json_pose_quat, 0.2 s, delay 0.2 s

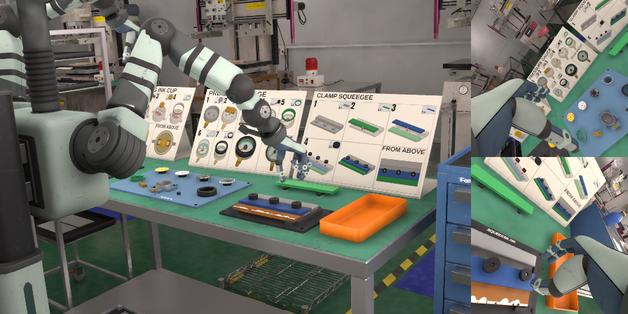R 482 -374 916, 0 0 -100, 90 -43 -1, 37, tips 13 15 104, 20 64 105, 5 64 105, -8 34 56. L 442 123 1218, 0 0 -100, -100 0 0, 81, tips 13 10 103, 18 -89 104, 3 -89 105, -11 -90 102. Base. Camera -610 -1126 1298, 74 63 -24, 64 -77 -6
{"right": {"position": [0.482, -0.374, 0.916], "rotation": [0.003, -0.846, -0.534, 0.001], "gripper": 0.037, "thumb": [0.013, 0.015, 0.104], "index": [0.020, 0.064, 0.105], "middle": [0.005, 0.064, 0.105], "ring": [-0.008, 0.034, 0.056]}, "left": {"position": [0.442, 0.123, 1.218], "rotation": [0.000, 0.707, -0.707, -0.001], "gripper": 0.081, "thumb": [0.013, 0.010, 0.103], "index": [0.018, -0.089, 0.104], "middle": [0.003, -0.089, 0.105], "ring": [-0.011, -0.090, 0.102]}, "base": [0.000, 0.000, 0.000]}

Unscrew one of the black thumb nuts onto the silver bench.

{"right": {"position": [0.483, -0.375, 0.907], "rotation": [0.005, -0.962, -0.271, 0.001], "thumb": [0.013, 0.014, 0.104], "middle": [0.005, 0.063, 0.105], "ring": [-0.008, 0.034, 0.055]}, "left": {"position": [0.442, 0.124, 1.218]}}
